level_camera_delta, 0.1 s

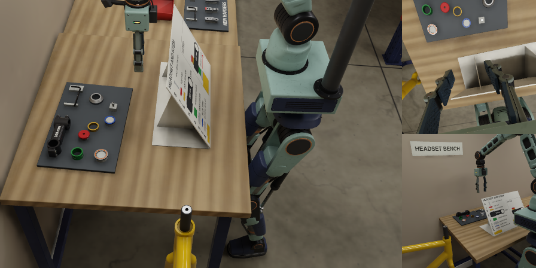R -108 853 1029, 1 100 0, -4 0 100, 64. Base. Camera 1167, 6 75 66, 100 -8 0

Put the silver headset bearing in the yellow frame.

R478540472500500501494 B500500500
